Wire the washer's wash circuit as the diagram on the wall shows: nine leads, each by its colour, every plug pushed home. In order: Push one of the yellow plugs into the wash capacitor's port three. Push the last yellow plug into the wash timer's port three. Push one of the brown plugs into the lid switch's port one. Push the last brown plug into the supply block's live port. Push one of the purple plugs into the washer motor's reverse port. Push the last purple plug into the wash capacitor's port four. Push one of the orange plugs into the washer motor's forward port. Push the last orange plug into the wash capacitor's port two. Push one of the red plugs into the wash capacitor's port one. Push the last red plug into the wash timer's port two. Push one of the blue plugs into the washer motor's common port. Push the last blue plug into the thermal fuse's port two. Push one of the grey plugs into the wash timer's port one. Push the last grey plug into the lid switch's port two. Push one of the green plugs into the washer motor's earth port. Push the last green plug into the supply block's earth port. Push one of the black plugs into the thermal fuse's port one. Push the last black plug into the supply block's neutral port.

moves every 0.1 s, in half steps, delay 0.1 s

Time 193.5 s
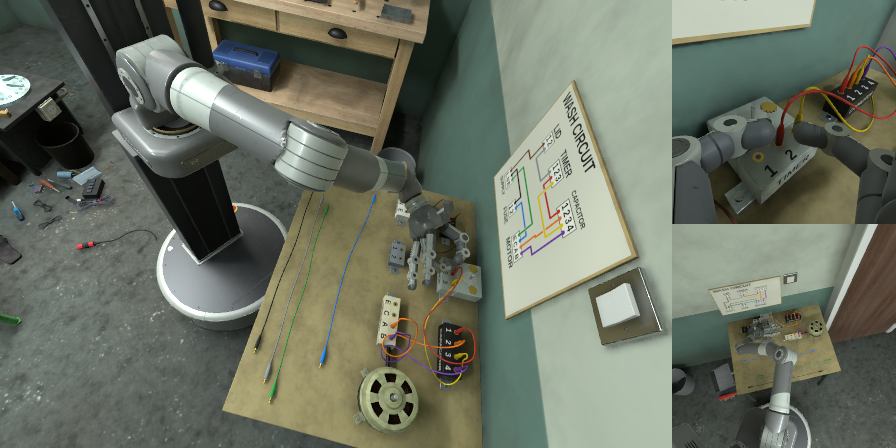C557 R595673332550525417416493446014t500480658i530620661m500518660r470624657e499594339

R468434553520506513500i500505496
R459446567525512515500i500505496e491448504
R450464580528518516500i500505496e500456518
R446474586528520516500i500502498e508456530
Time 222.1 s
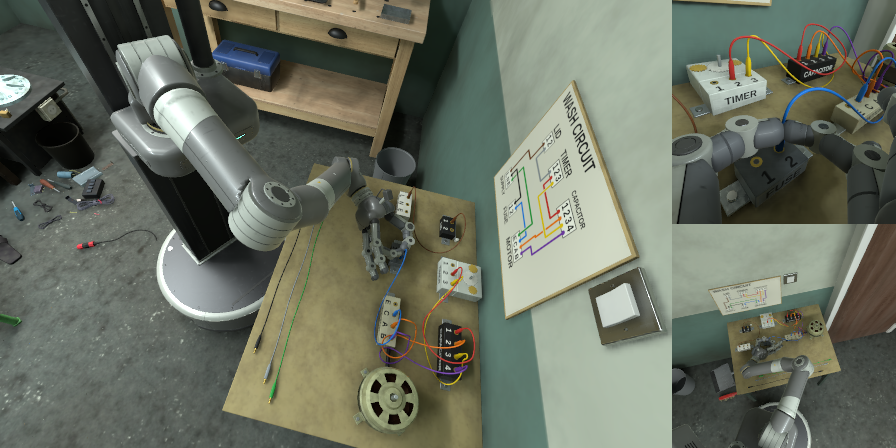C557 R564679340558518421420493440000t500489659i530595676m500507661r470594676e482616321

hold
hold
R493514508t500516488m500474481
R493498508t500516489m500475482
R493494508t500510491i500508496m500483487r500508496
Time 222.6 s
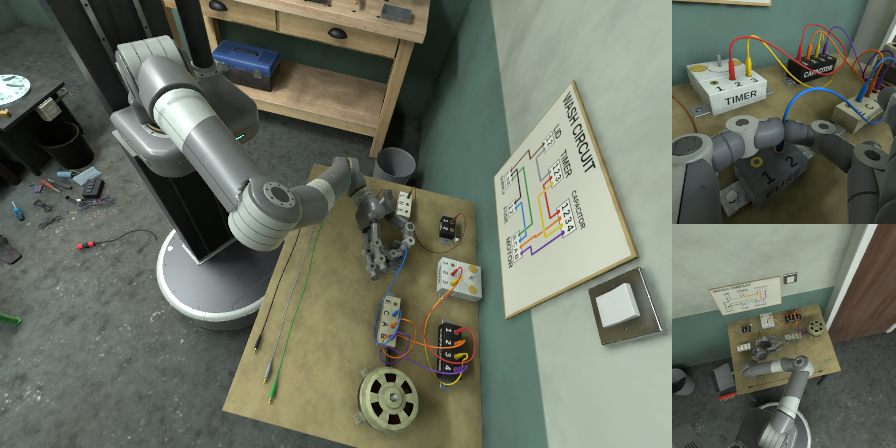C557 R564679340558520421420493440000t500489660i530595676m500507662r470594676e481615321

Rt500500496i500517491m500499494r500517491
R495496507500498500500t500493498i500523486m500510498r500522487
R495496507t500491498m500512499r500520487
Ri500514489m500512501r500515488
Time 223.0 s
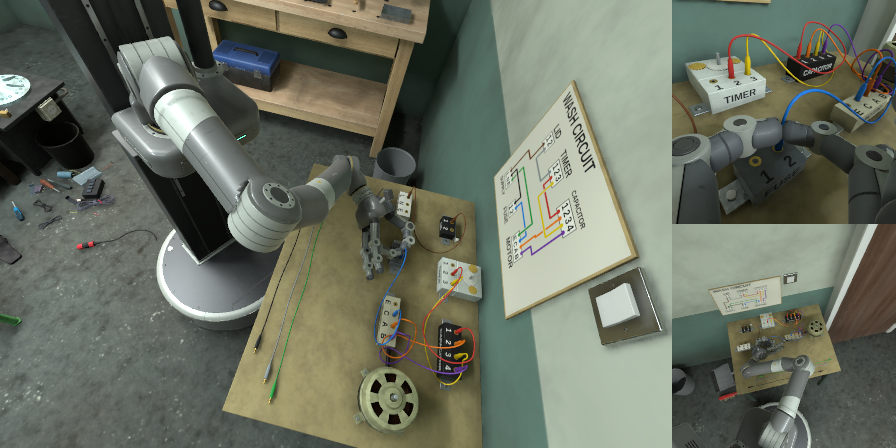C557 R563679341558520421421493439001t500485658i530612666m500510659r470612667e481615321

Rt500496500i500509493m500506501r500510492
Rm500502500
R498496501i500504497m500499500
R489480514504502503500
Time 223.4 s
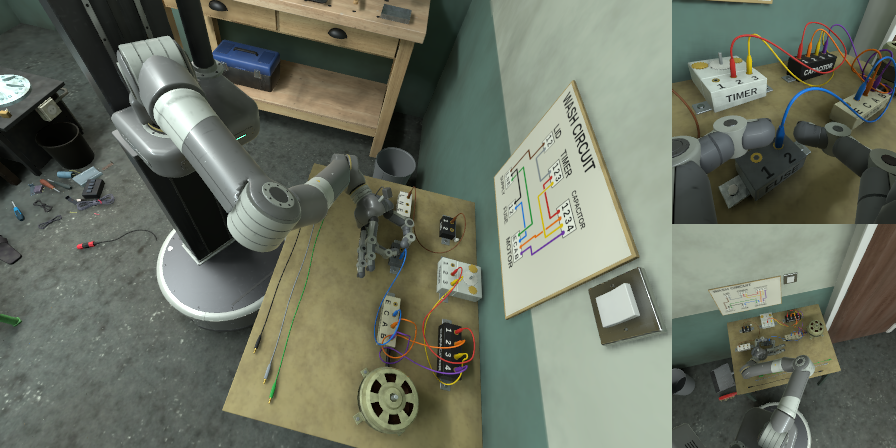C557 R563678341558521421421493439015t500480658i530624658m500519660r470625657e481615321

R477462531510502506500
R471446536514500511500
R470438535519502515500e491454486
R469450533524504517500e505422497
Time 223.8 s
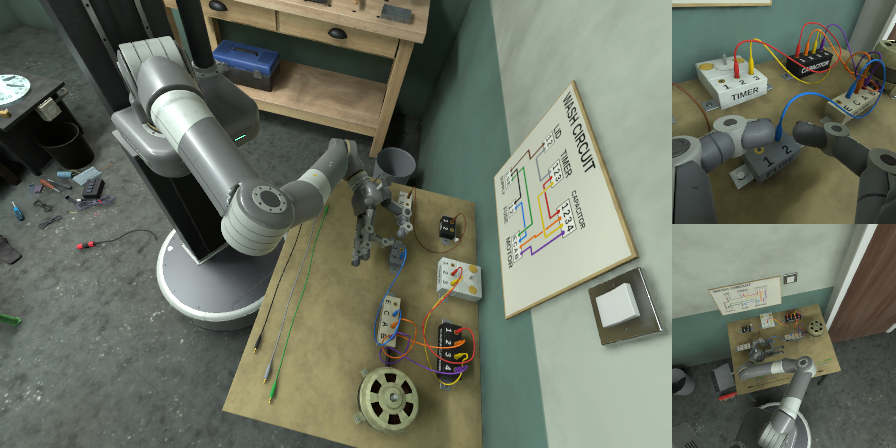C557 R558671347557529423421493439014t500480658i530625657m500518660r470625657e478614318

R468468535527504520500
R466478536531502523500e501402506
R466480534531504523500e494404501
R465480537531504523500
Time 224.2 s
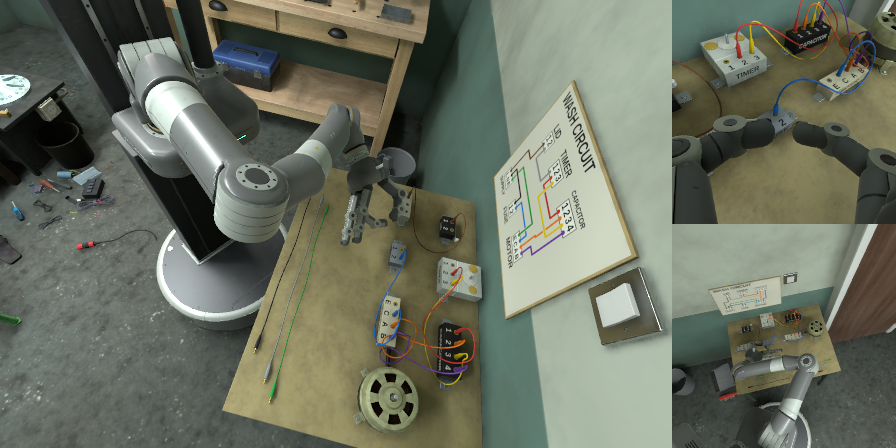C557 R551663354549552430421494439014t500480658i530625657m500518660r470625657e478596317

R466484534532504525500
R467484532529504524500e481486489
R466488534527506520500e484490490
R464494535527510518500e493488499
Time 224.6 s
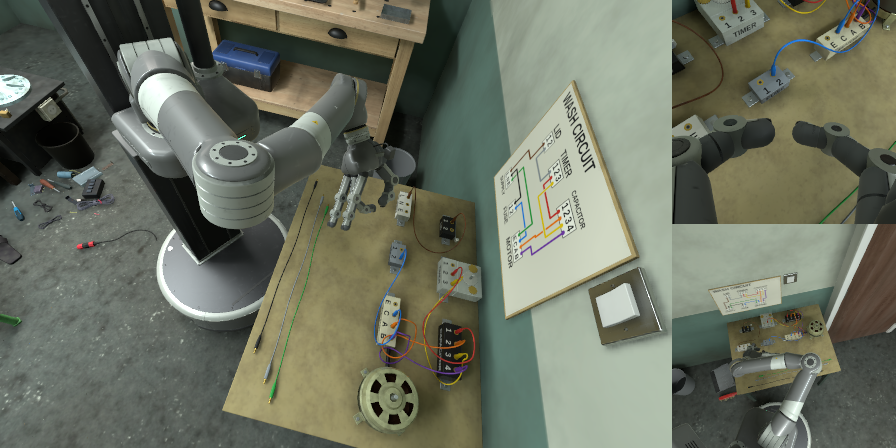C557 R543660363537574443420494440014t500480658i530625657m500518660r470625657e474589316

R464496535523514515500e500480504
R465500537520516513500e507478510
R465506537520518513500e507482510
R464510535516522510500e510482511
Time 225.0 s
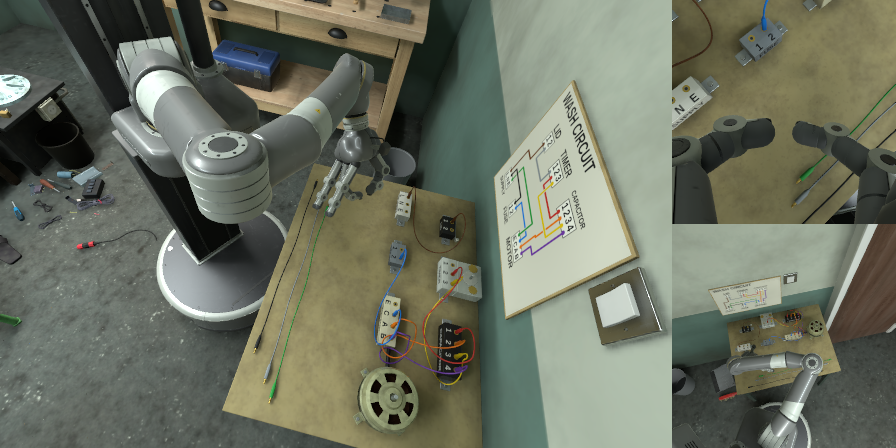C557 R533659372521587456415494448014t500480658i530625657m500518660r470625657e474584316

R462516536512524507500e513480514
R463522538512528506500e518480518
R463524538508530503500e521480521
R461528539505532502500e529484528
